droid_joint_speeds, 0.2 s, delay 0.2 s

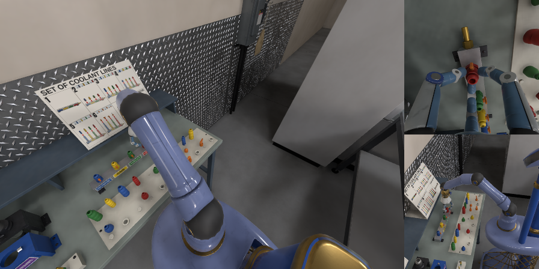R joints 10 45 -3 80 3 55 -153, 596 -110 70, -1 0 -100, -76 64 1, 26, tips 0 -20 146, 19 11 146, -18 10 146. Torso joints 532. Base. Camera -9 90 730, 43 -52 -74, -77 -64 0

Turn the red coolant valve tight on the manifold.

[0.00, -0.01, 0.00, 0.01, 0.00, 0.00, 0.00, 0.96, 0.000, 0.046, -0.022, -0.055, -0.035, -0.033, 0.060, -0.038, -0.034, 0.000, 0.000, 0.000, 0.00]
